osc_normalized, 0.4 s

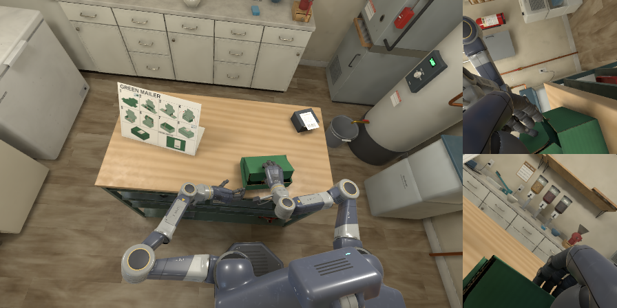R 495 29 1023, 50 3 -86, 86 6 50, 44, tips 15 10 124, 21 69 125, 4 69 125, -13 68 122, -28 66 110. L 427 178 993, 67 -58 -47, 66 75 0, 70, tips 16 -4 125, 21 -89 125, 4 -89 125, -12 -89 122, -27 -92 108. Base. Camera 108 287 1972, 45 -9 -89, -3 -100 9

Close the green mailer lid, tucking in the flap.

[-0.059, -0.004, -0.135, 0.013, -0.295, 0.007, 0.40, 0.000, 0.000, 0.000, 0.000, 0.000, 0.000, 0.000, 0.000, 0.000, 0.000, 0.000, 0.000, 0.000, 0.000, 0.000, 0.006, 0.005, 0.000, 0.000, 0.000, 0.000, -0.46, 0.000, 0.000, 0.000, 0.000, 0.000, 0.000, 0.000, 0.000, 0.000, 0.000, 0.000, 0.000, 0.000, 0.000, 0.000, 0.000, 0.000, 0.000]
